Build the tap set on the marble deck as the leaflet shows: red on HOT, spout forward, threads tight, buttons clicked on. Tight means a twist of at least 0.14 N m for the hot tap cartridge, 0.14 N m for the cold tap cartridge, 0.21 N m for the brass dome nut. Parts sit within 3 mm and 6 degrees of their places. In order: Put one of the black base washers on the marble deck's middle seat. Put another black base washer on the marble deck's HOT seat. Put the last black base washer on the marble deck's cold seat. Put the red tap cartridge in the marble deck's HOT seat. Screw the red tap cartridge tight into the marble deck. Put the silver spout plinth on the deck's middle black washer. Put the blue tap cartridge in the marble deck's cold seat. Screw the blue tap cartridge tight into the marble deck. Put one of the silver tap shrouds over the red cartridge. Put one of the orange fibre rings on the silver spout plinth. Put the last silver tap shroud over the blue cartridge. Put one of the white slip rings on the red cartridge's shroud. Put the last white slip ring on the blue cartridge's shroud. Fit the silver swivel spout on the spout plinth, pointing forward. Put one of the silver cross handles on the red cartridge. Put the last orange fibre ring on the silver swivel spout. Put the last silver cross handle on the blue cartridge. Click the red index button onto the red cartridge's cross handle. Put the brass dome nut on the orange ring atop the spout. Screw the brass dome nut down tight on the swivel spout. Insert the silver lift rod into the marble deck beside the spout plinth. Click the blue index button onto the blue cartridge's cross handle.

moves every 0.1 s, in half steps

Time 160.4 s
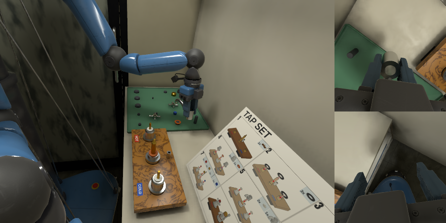C533 R473598259519597484434500425094e406567319 L531600397510599489423501436032e447555419

L465484450499468502500
L465484450499470502500
L464486452500470500500
L464486452500468500500
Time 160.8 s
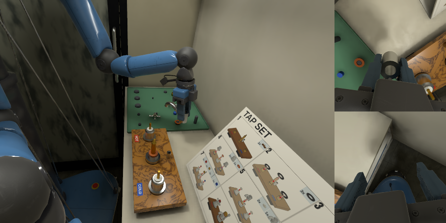C533 R473598259519597484434500425094e406567319 L523597386512599491441500420032e442557415

L464484452499468502500
L466484451499468502500
L464486452501468502500
L465484450502468501500
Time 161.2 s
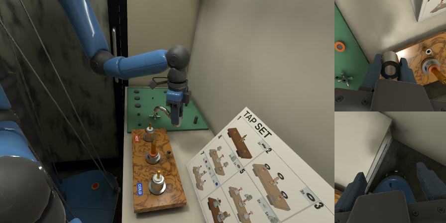C533 R473598259519597484434500425094e406567319 L514593374513599495465500406032e438558411

L465484450500468500500
L464484452499468502500
L464484452499468502500
L465484450499468502500
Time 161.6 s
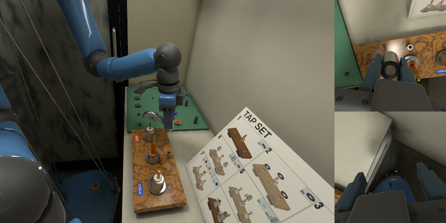C533 R473598259519597484434500425094e406567319 L506590363514599499490500401032e435558406

L465484450499468502500
L464484452500468500500
L464484452500470500500
L467486455499472502500
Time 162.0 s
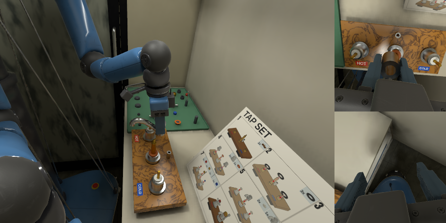C533 R473598259519597484434500425094e406567319 L498587352513599502514500401032e434557401

L475496466499478502500
L483506478499484502500
L493506490
hold
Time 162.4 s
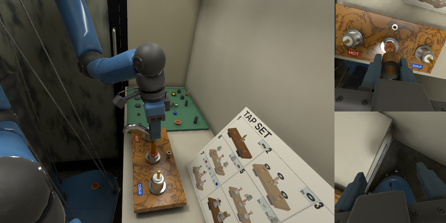C533 R473598259519597484434500425094e406567319 L495588348512599503524500403032e434556398

hold
L498518501
L498538501500502500500
L498536499
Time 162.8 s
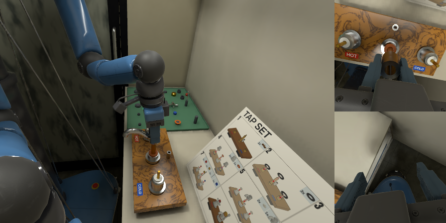C533 R473598259519597484434500425094e406567319 L495593348512599503523500403032e432557399

L500528500
L499530502
L499536502
L498542499
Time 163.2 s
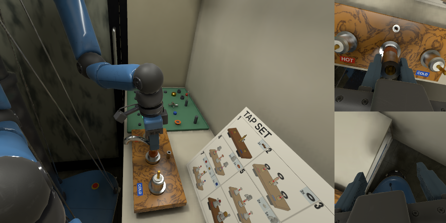C533 R473598259519597484434500425094e406567319 L495600348512599503523500403032e431558400

L498540499500500500512
L499524502
L499506502
hold
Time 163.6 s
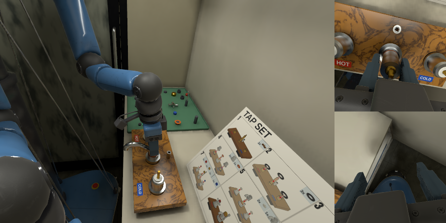C533 R473598259519597484434500425094e406567319 L495605348512599503523500403044e430559401

hold
L500500500
hold
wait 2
L500474500
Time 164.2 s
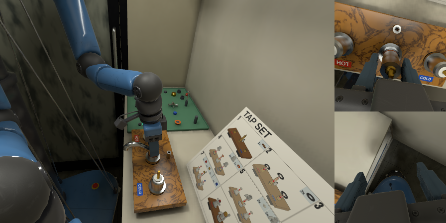C533 R473598259519597484434500425094e406567319 L495605348512599503523500403044e430559401

L500448500
L498432501500502500500
L494430507500506500500
L483450522500516500500
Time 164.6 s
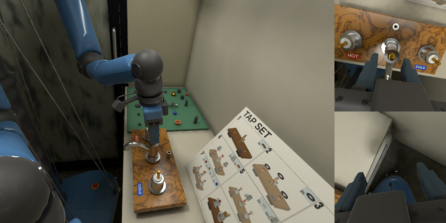C533 R473598259519597484434500425094e406567319 L495592349513599502521500402044e432558399

L472478538500526500500
L468502547500532500500
L467516549500534500528
L470520547502534501500
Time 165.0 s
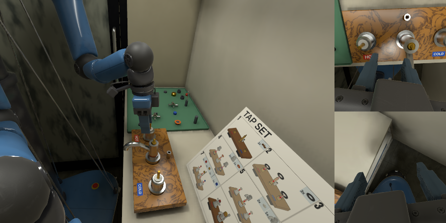C533 R473598259519597484434500425094e406567319 L487591359513599499495499400044e425562407

L474520547502534501500
L480520546501534498500
L484520547501532498500
L488520547500532500500
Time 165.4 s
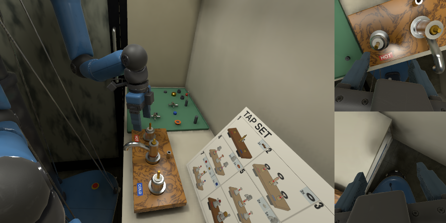C533 R473598259519597484434500425094e406567319 L483596370513599496469500405072e416566416

L494520548500534500500
L499518548500534500500
L503518547500534500500
L507520548500534500500
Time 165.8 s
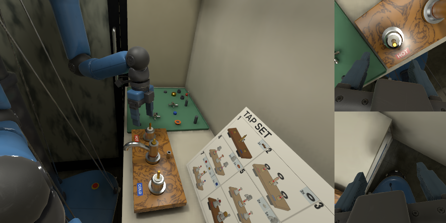C533 R473598259519597484434500425094e406567319 L483600380512599492445500416072e411567422

L509520546500532500500
L511520547501532498500
L513518548501534498500
L513518548500534500500
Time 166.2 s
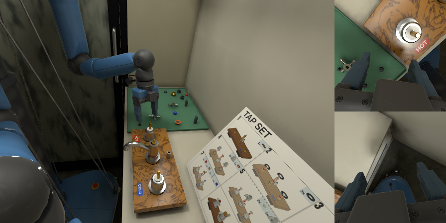C533 R473598259519597484434500425094e406567319 L485604390510599489428500431072e408567425

L513518548500534500500
L511520549501534498500
L511520547501532498500
L511518547500532500500
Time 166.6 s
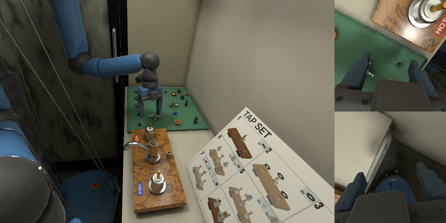C533 R473598259519597484434500425094e406567319 L489609402507599486411500455072e408567426

L513518548500534500500
L513518548500534500500
L513518548500534500500
L511518547501534498500
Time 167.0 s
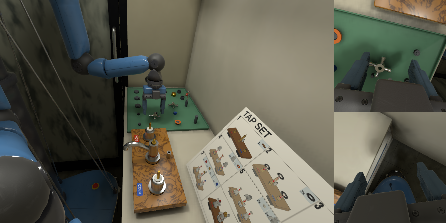C533 R473598259519597484434500425094e406567319 L491613412503599484402500480072e410567427

L510518545501530498500
L509522534500522500500
L506526523500516500500
L501516511
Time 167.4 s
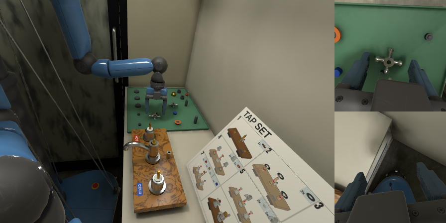C533 R473598259519597484434500425094e406567319 L493618419501599484400500495072e413567428

hold
hold
hold
L500500500
L502508501
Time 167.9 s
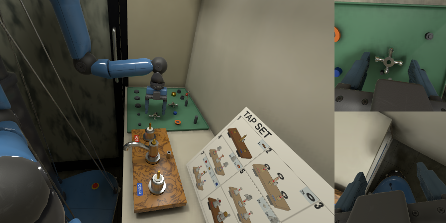C533 R473598259519597484434500425094e406567319 L493618419501599484400500495072e413567428

L502524501
L500532500
L500532500
L500522500500500500477
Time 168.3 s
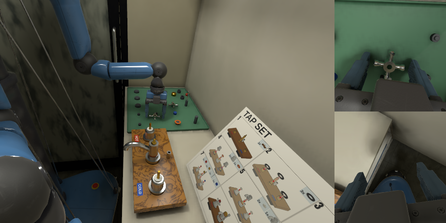C533 R473598259519597484434500425094e406567319 L493624419501599484400500495072e413567428

L500510500500498500500
hold
hold
hold
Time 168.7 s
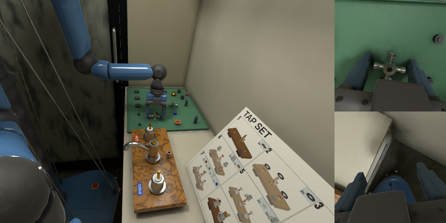C533 R473598259519597484434500425094e406567319 L493626419501599484400500494068e413567428

hold
L500498500
L500496500
L500484500
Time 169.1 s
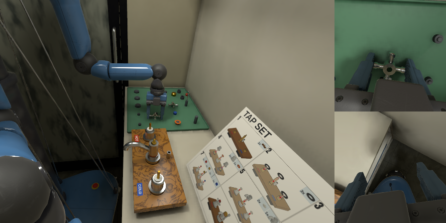C533 R473598259519597484434500425094e406567319 L493625419501599484400500494057e413567428

L500466500500500500490
L498448491500498500500
L497434474
L497432453500496500500
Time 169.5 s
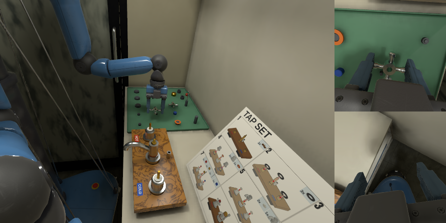C533 R473598259519597484434500425094e406567319 L493613415502599484400501493057e413567427

L495442430500494500500
L496450415500492500500
L495454411499492502500
L493456408499492502500
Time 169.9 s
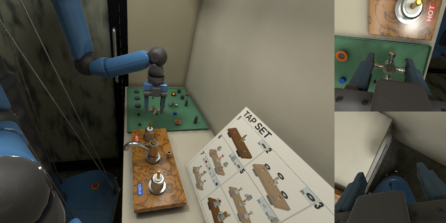C533 R473598259519597484434500425094e406567319 L492602397502599485401500487057e415566425

L495456409498492499500
L495456411496492499500
L495458411496492501500
L496478428498494501500
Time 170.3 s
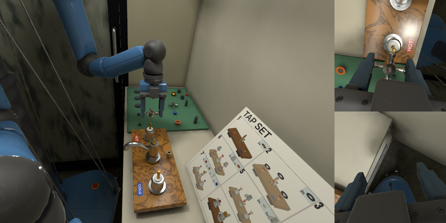C533 R473598259519597484434500425094e406567319 L491593377504599483402500481057e421565419

L498510456
L500522479502498501500
L500512494
hold
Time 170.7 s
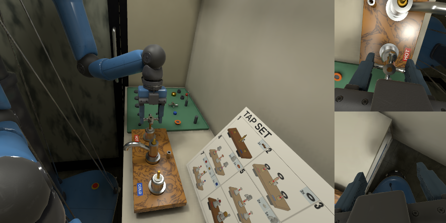C533 R473598259519597484434500425094e406567319 L491596373503599485402500480057e422565417

L498500501
hold
L500504500
L502512501500498500500
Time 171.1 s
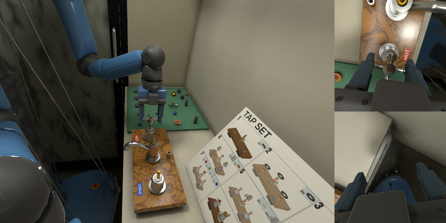C533 R473598259519597484434500425094e406567319 L490596373503599484402500480057e422565417

L501520502
L499522502500498500500
L500524500
L500530500
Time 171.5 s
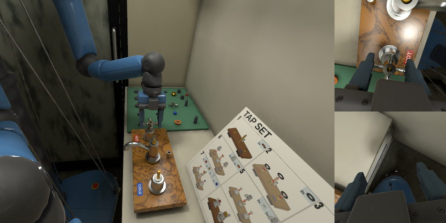C533 R473598259519597484434500425094e406567319 L491602373503599485402500478057e421565418

L500526500500500500513
hold
hold
hold
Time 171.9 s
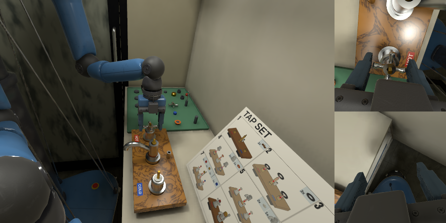C533 R473598259519597484434500425094e406567319 L491605373503599485402500478069e420565418

hold
hold
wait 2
L500476500
L501454504
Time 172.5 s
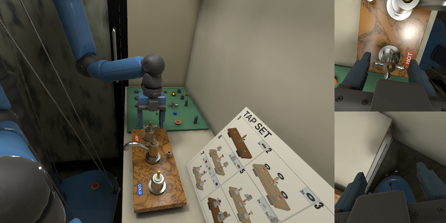C533 R473598259519597484434500425094e406567319 L491601373503599484402500478070e420565418

L517452522498492499500
L533464543498484499476
L547496560502480501500
L556528571506476502500
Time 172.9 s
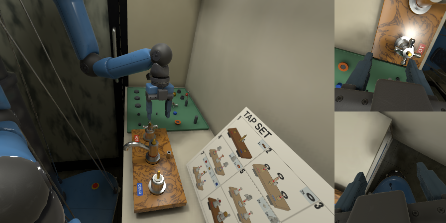C533 R473598259519597484434501425094e406567319 L497596381505599485405500469063e424564419

L559542576506474502500
L557544575506474502500
L557544575506474502500
L557542575506476502500
